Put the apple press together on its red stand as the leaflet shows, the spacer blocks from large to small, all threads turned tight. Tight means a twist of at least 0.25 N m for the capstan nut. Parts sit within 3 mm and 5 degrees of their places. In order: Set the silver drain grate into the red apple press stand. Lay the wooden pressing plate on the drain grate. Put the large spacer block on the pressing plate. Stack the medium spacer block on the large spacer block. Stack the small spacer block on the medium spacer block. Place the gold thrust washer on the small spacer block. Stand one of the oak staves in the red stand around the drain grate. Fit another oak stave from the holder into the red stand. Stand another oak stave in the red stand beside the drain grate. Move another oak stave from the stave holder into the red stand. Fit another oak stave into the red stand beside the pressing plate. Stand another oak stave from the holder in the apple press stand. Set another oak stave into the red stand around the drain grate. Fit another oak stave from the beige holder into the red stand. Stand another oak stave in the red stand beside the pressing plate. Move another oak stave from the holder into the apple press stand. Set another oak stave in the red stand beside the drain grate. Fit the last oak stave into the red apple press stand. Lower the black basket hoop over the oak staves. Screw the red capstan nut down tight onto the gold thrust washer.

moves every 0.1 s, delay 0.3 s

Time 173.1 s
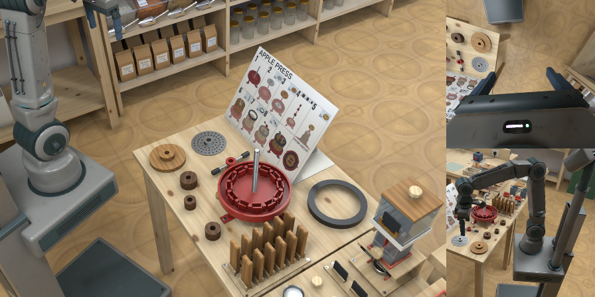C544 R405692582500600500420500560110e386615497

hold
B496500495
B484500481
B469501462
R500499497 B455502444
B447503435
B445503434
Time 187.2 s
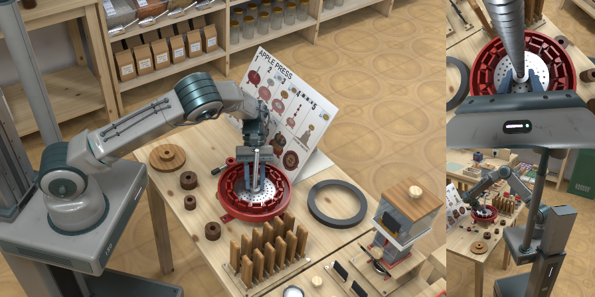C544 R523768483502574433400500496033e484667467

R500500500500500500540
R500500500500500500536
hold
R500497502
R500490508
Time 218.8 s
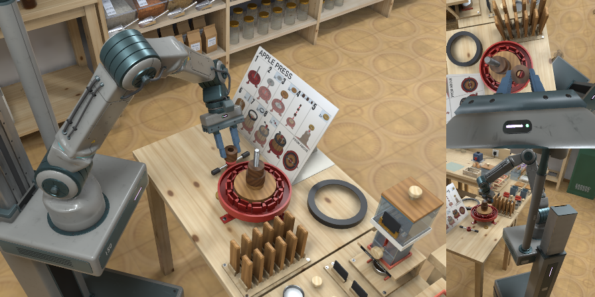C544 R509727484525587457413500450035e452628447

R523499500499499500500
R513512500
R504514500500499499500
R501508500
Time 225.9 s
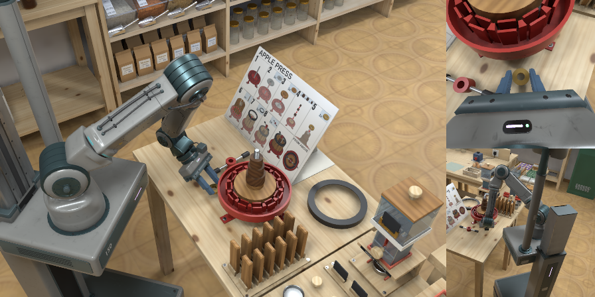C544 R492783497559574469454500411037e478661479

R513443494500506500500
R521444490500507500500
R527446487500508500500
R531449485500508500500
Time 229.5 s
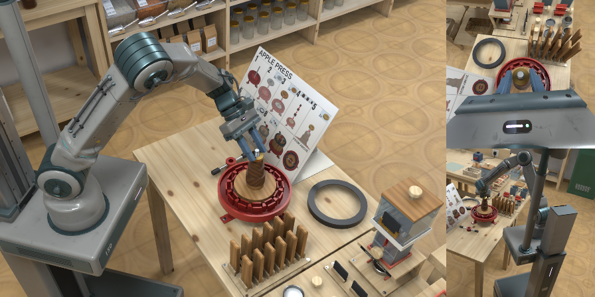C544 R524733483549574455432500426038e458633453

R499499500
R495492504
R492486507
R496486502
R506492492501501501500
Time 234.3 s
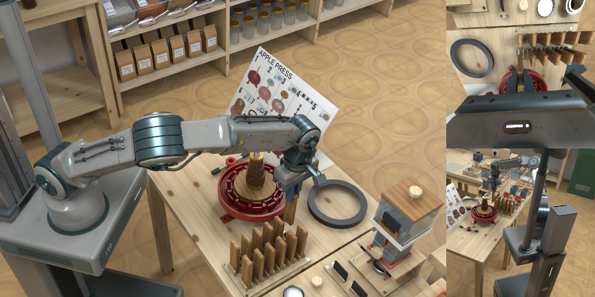C544 R545733451501600500421501438011e468649415

R495474551500473500500
R492489557500473500500e512504521
R489500559500473500500e514508521
R484510557500473500500
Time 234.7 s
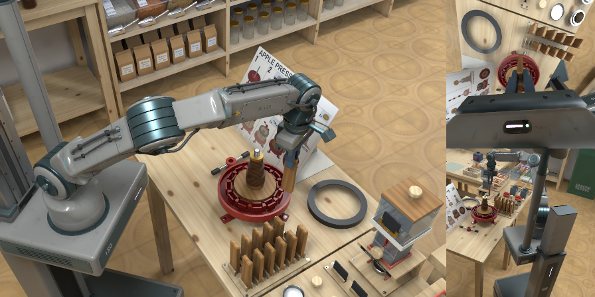C544 R543717464500600500444500417011e467646419

R480515555500474500500
R473521549500477500500
R468525541500482500500
R468529528501489500500
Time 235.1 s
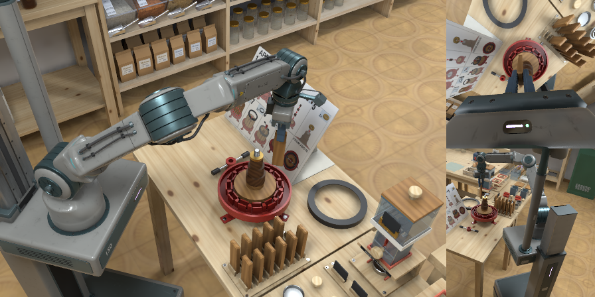C544 R536719491500600499485499401011e473649431

R473529515501494500500
R484527506
R493521501
R498512500
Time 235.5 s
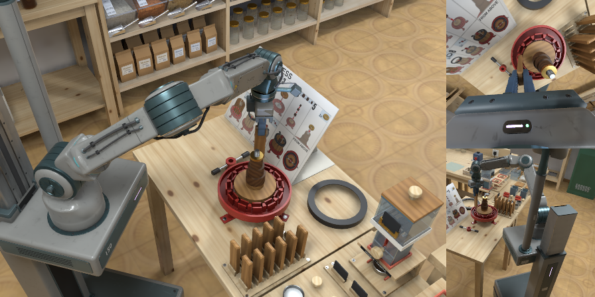C544 R524730504500600500504500400011e474649434

hold
hold
hold
hold
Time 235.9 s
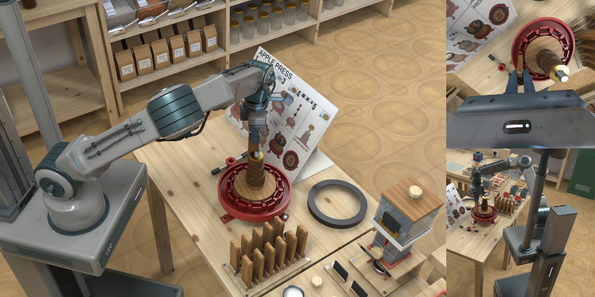C544 R522736504500600500504500400011e475650434

R500506500
R500513501e506508499
R500517501
R501516500
R500514500
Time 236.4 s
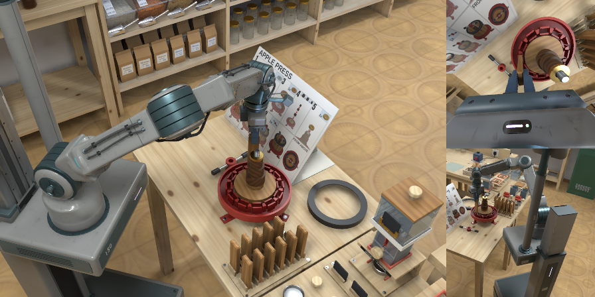C544 R522739504500600500504500400011e476652434

R500511500
R500507500
hold
hold
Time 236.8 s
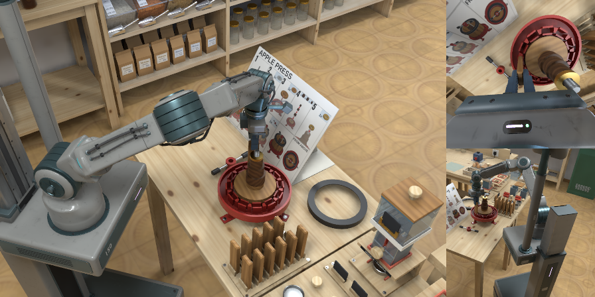C544 R522744504500600500504500400011e478654434

R500500500500500500513
hold
hold
hold
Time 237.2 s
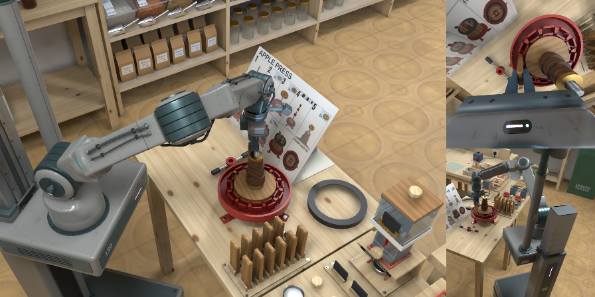C544 R522745504500600500504500400012e479655434

R500498500
R500488500
R500476499
R504463496500501500500
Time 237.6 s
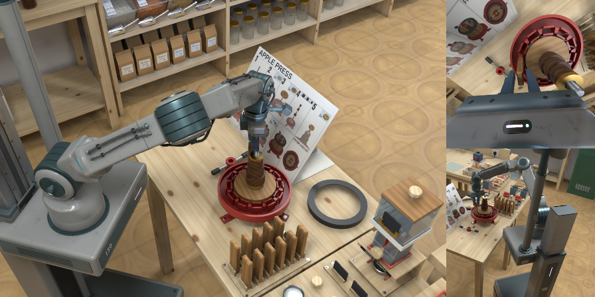C544 R522745504500600500504500400024e479655435

R509456491500504500500
R517462479500510500500
R523476467500516500500
R526494455500523500500e495500481
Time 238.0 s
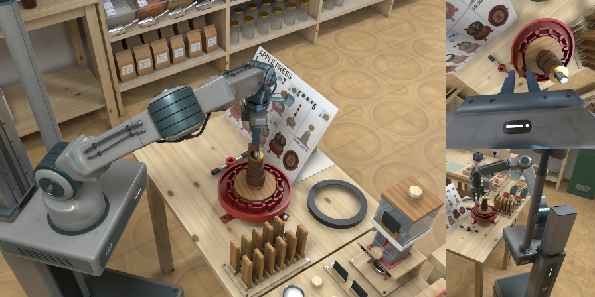C544 R524731503500600500502500400024e474649434

R524506448500528500500
R520515445500531500500
R516518445500532500500
R511522445500531500500
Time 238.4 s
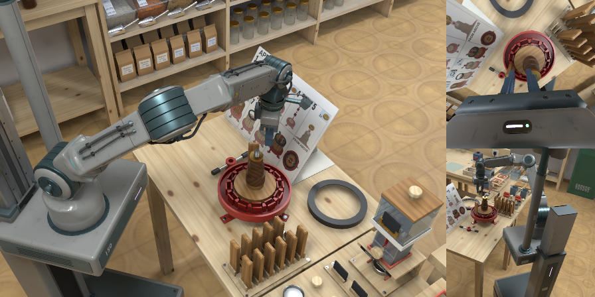C544 R533726489500600500477500403024e472648429

R507525446500530500500
R502527447500528500500
R498530450500524500500
R495535459499516500500e497508480
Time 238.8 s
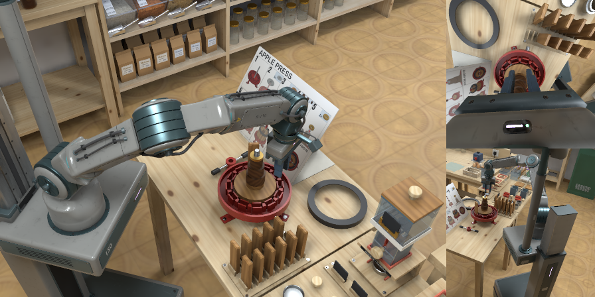C544 R539734466500600500436500423024e470648420

R493539470499509500500
R495536484
R498530495
R500522501
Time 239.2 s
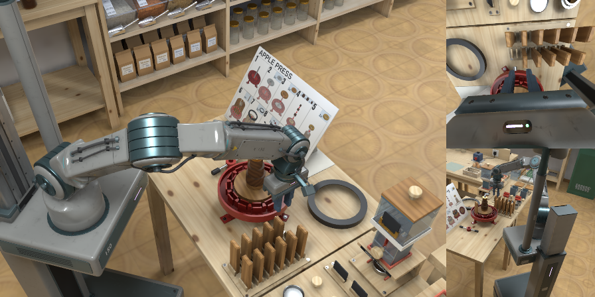C544 R538748447500600500416500445024e467650412

R500516501
hold
R500502500
R500500500
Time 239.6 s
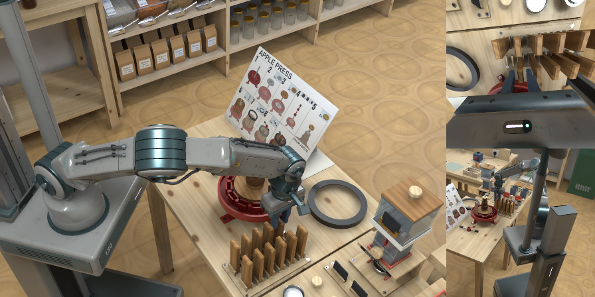C544 R537760444500600500415500447024e471656409

hold
hold
R500500500500500500476
R500500500
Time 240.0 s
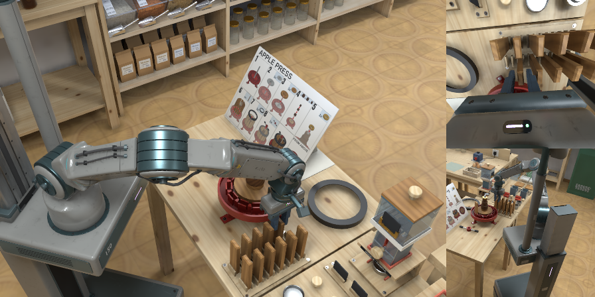C544 R537761444500600500416500446024e471656409

hold
hold
R500497500
R500487500
R500473500
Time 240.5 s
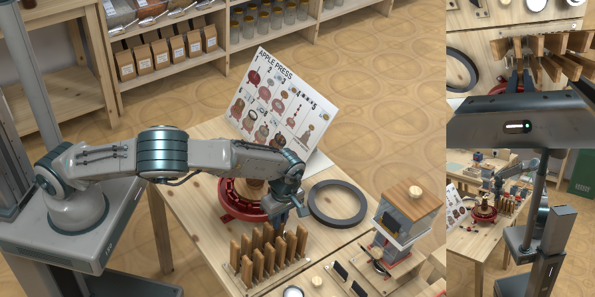C544 R537761444500600500416500446011e471656409

R499457500500501500500
R498447502500504500500
R496442505500510500500e479475507
R493443508500517500500
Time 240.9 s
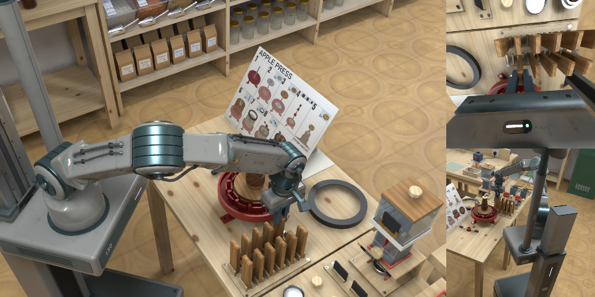C544 R537751444500600499415500447011e467651410

R486447513501525500500
R480452519501531500500
R472463526500534501500
R466475532500534501500
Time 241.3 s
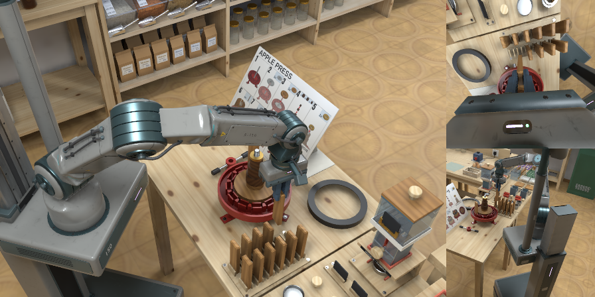C544 R535730446500600500407500463011e460643413

R464487537500534501500
R464495540500534500500
R467503542500534500500
R471508545500535500500
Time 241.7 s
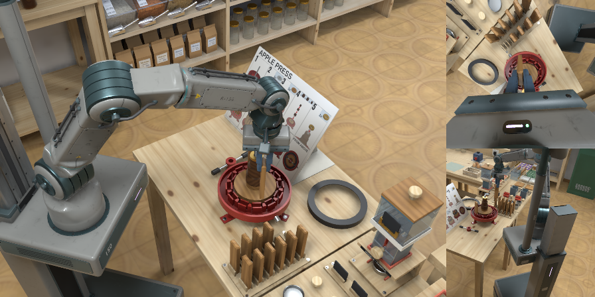C544 R523716458500600500401500510011e448629423

R477513548501535501500
R485517550501533500500
R496522550500528500500
R506525548500522500500
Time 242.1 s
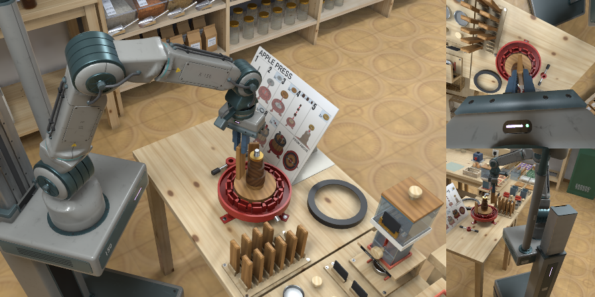C544 R509718478500600500421500562011e440622438

R514527538500513500500
R515527525501506500500
R510523512e523515504
R504518504
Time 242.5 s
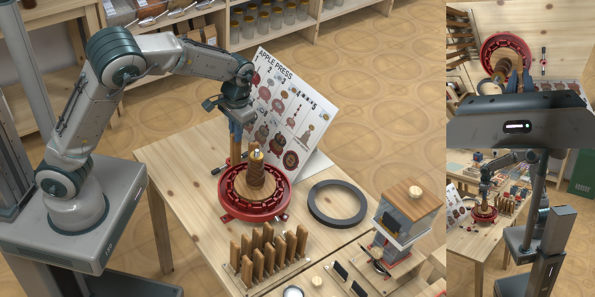C544 R509728498500600499445500583011e451627447

R501509500
hold
hold
hold
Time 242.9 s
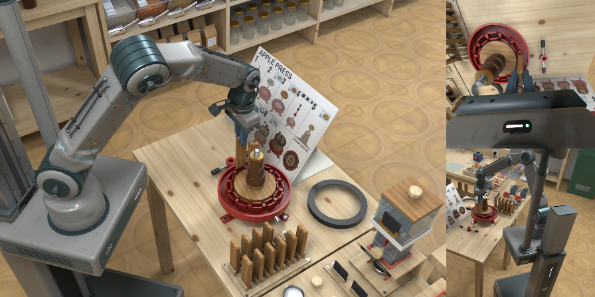C544 R512736501500600500446500584011e457632448

R500506499500501500500
R499512498
R499516498
R500516499
R500515500
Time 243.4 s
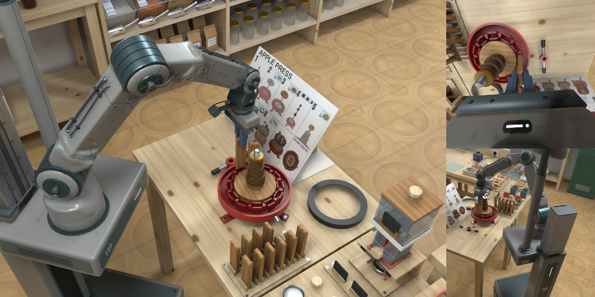C544 R512737501500600500446500584011e458632448

R500512500
R500506500
hold
hold
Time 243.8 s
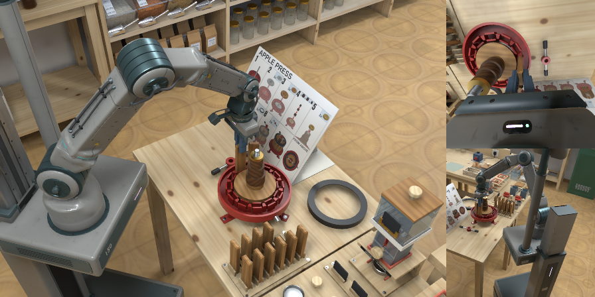C544 R512744500500600500447500585011e461635449

R500500500500500500513
hold
hold
hold
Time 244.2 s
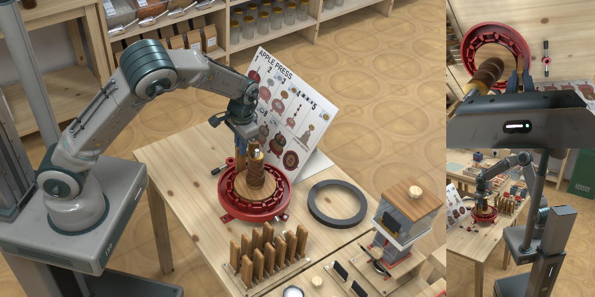C544 R512745500500600500447500585011e461635449

R499498500
R499488500
R500475499
R502461495500498500500
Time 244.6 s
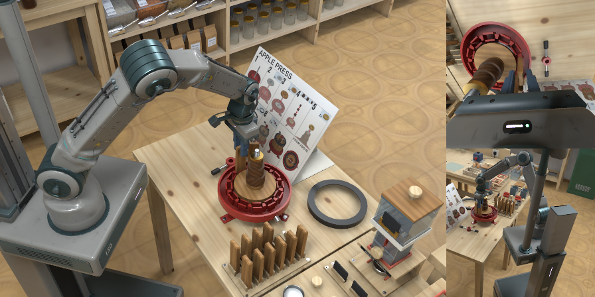C544 R512745500500600500447500585024e461635449

R503454488500494500500
R507460474500485500500
R511472460500477500500
R513488453499470500500e495499470
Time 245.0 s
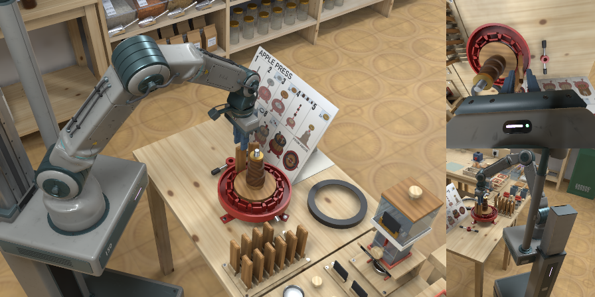C544 R512733499500600500445500583024e454630447

R513498453499466500500
R513505454500464500500
R513508454500464500500
R513512455500464500500
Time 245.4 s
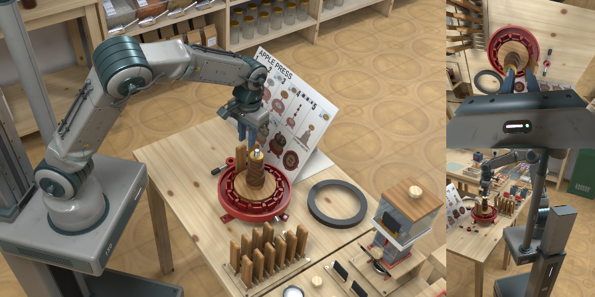C544 R516723485500600500423500564024e451628439

R513514456500464500500
R512517457500464500500
R512520457499465500500
R512526458499466500500
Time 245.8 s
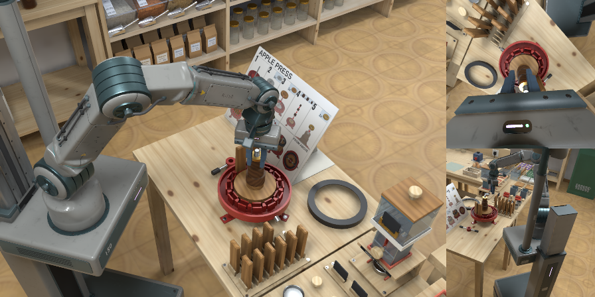C544 R522726466500600500402500518024e452631426

R512533460500468500500e511527466
R509543469500477500500e514529472
R505548480500487499500e516527481
R502544492500494499500
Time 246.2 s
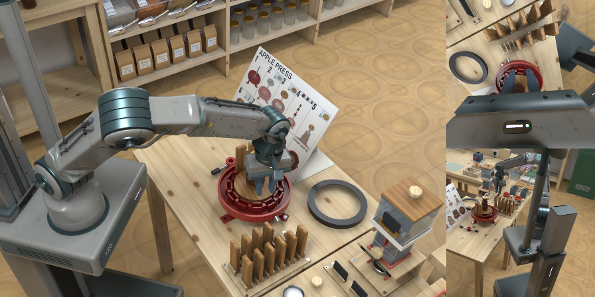C544 R528737447500600500407500462024e457642409

R500534498
R500523500
R500515500
R500508500
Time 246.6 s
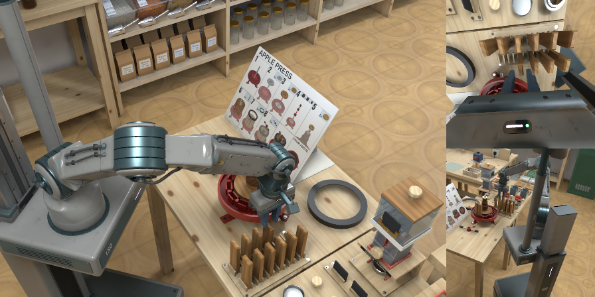C544 R530753439500600500415500447024e462650404

hold
hold
hold
R500499500500500500476
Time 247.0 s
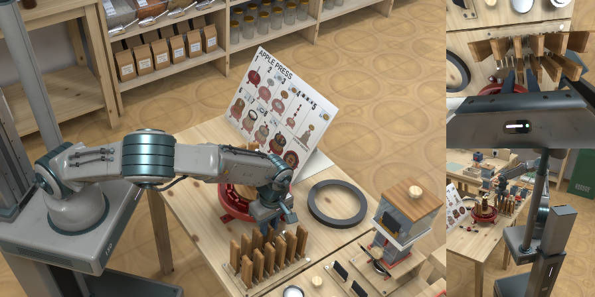C544 R530761439500600500416501447024e465653404

hold
hold
R500500500
R500494500
R500483500
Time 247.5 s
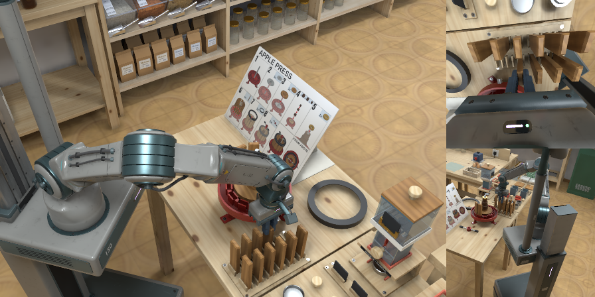C544 R530761439500600500415501447011e465653404

R501468501
R503454504500499500500
R508449513500497500500
R514452526500493501500
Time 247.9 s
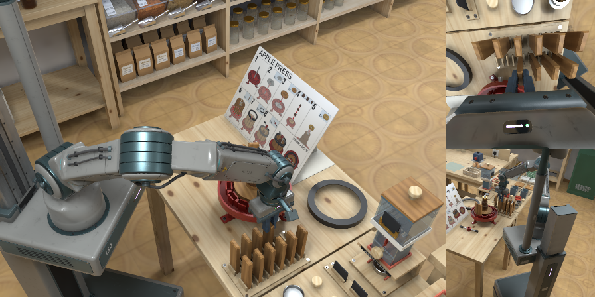C544 R530754439500600500415501447011e463650404

R517461539500489501500
R516471548500486500500e517503522
R512478554500485500500e519506524
R509483556500485500500e519507527
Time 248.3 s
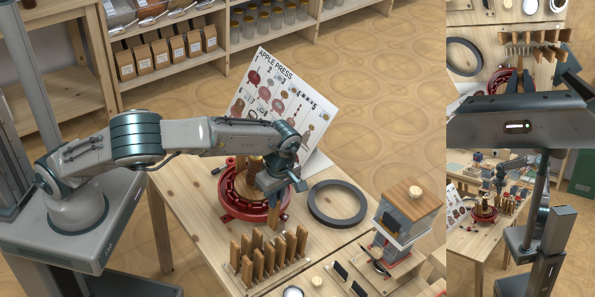C544 R535734449500600500421500439011e462645411

R505487558500485500500e518506529
R500490560500484499500e517506530
R495495560500485499500
R490501558500487500500
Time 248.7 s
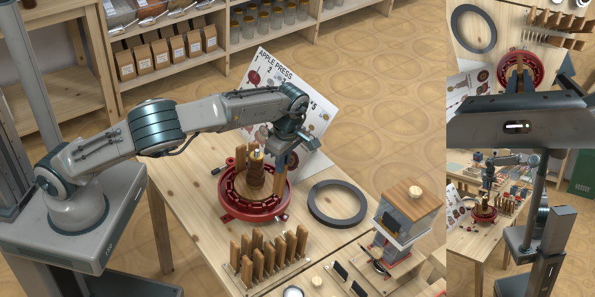C544 R539727469499600500434500425011e468647419

R487509550500490500500
R486518536500494500500
R489523521
R494523509
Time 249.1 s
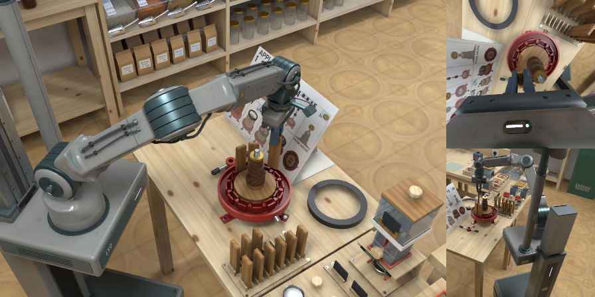C544 R536726494500600500450500413011e474649432

R499516502
R500507500
hold
R499500500
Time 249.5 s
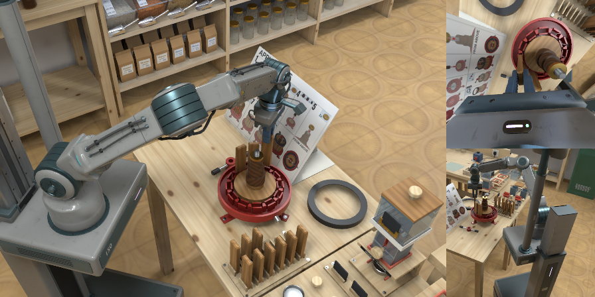C544 R532735502500600499454499411011e477652437

hold
R500503499
R500509499
R500515500500499500500
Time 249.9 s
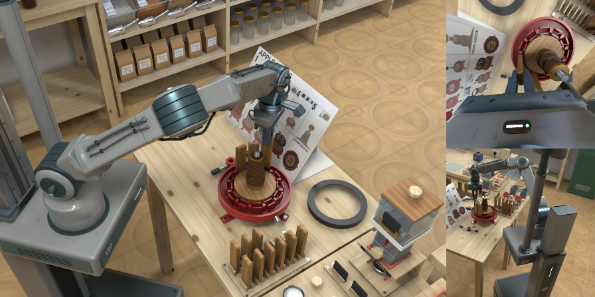C544 R532736502500600500453500412011e477653437

R500517501
R500515500
R500512500
R500509500
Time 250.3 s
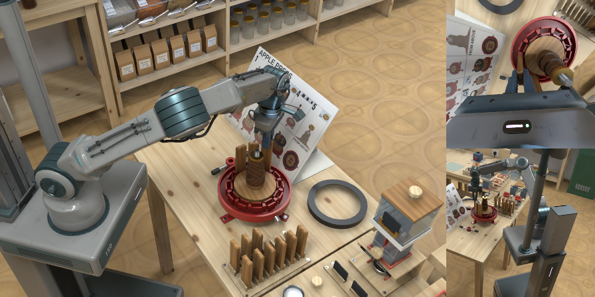C544 R532741502500600500454500411011e479655437

hold
hold
hold
R500500500500500500513
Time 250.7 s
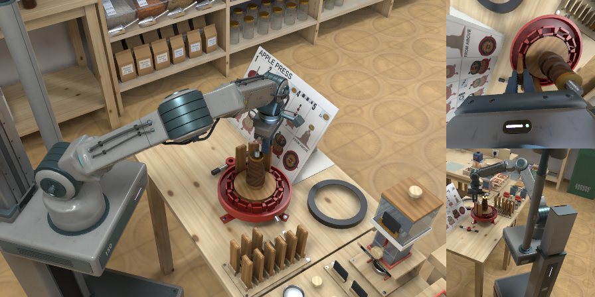C544 R532745502500600500454500411011e480656438

hold
hold
hold
R499494500
R499483500e496495496
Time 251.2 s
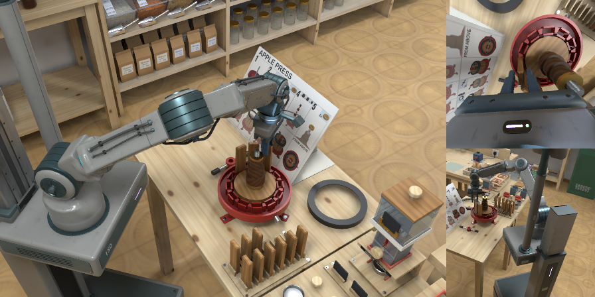C544 R532745502500600499454499411024e480656438

R501472496
R505467488500501500500
R508471475500503500500
R509482458500506500500
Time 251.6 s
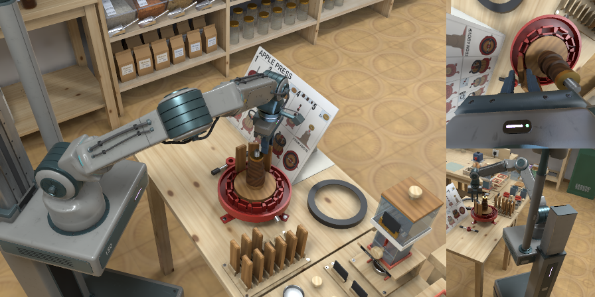C544 R532741502500600500454500411024e478654437

R507495445500510500500
R503504440500513500500
R498508441500515500500e482493466
R494511441500516500500
